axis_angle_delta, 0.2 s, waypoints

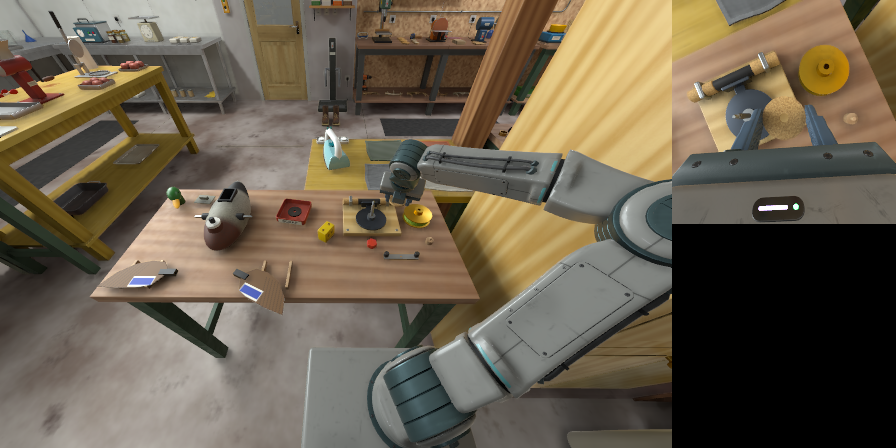R 554 -39 140, 45 -14 -88, -33 -95 -1, 51. Camera 19 151 601, 68 0 -73, 1 -100 0

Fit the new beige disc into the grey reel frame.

position: 3.1 6.4 -1.0; rotation: 0.01 -0.04 1.00 8.2; gripper: 4.8
